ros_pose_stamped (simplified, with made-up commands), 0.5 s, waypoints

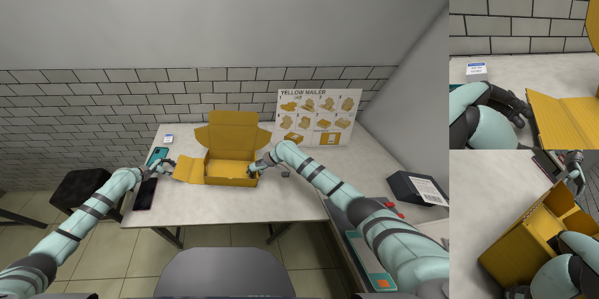R 458 -132 864, 1 -1 -100, 4 100 -1, 3, tips 12 27 104, 17 42 103, 2 42 103. L 489 244 883, 12 -73 -67, -99 -14 -3, 34, tips 10 -17 105, 19 -64 106, 3 -63 105. Base. Head 0 46. Camera 89 4 1466, 67 0 -75, 0 -100 0
right_pose: {position: {x: 0.4584, y: -0.1317, z: 0.8640}, orientation: {x: 0.021, y: 1.000, z: -0.004, w: 0.004}}
right_gripper: {position: 0.0027}
right_thumb: {thumb_x: 0.0125, thumb_y: 0.0267, thumb_z: 0.1044}
right_index: {index_x: 0.0174, index_y: 0.0419, index_z: 0.1034}
right_middle: {middle_x: 0.0025, middle_y: 0.0421, middle_z: 0.1033}
left_pose: {position: {x: 0.4889, y: 0.2443, z: 0.8827}, orientation: {x: 0.687, y: -0.603, z: 0.314, w: 0.256}}
left_gripper: {position: 0.0340}
left_thumb: {thumb_x: 0.0102, thumb_y: -0.0169, thumb_z: 0.1047}
left_index: {index_x: 0.0192, index_y: -0.0645, index_z: 0.1056}
left_middle: {middle_x: 0.0034, middle_y: -0.0626, middle_z: 0.1053}
base: {forward: 0.0000, left: 0.0000, turn_left: 0.000}
head: {pan: 0.000, tilt: 0.801}

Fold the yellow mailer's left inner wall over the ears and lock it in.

right_pose: {position: {x: 0.4577, y: -0.1318, z: 0.8534}, orientation: {x: 0.019, y: 1.000, z: -0.002, w: 0.001}}
right_gripper: {position: 0.0000}
right_thumb: {thumb_x: 0.0180, thumb_y: 0.0639, thumb_z: 0.0844}
right_index: {index_x: 0.0156, index_y: 0.0238, index_z: 0.0928}
right_middle: {middle_x: 0.0040, middle_y: 0.0328, middle_z: 0.0987}
left_pose: {position: {x: 0.4873, y: 0.1872, z: 0.8689}, orientation: {x: 0.669, y: -0.627, z: 0.302, w: 0.260}}
left_gripper: {position: 0.0630}
left_thumb: {thumb_x: 0.0194, thumb_y: 0.0022, thumb_z: 0.1034}
left_index: {index_x: 0.0186, index_y: -0.0753, index_z: 0.1053}
left_middle: {middle_x: 0.0034, middle_y: -0.0724, middle_z: 0.1054}
base: {forward: 0.0001, left: -0.0001, turn_left: 0.000}
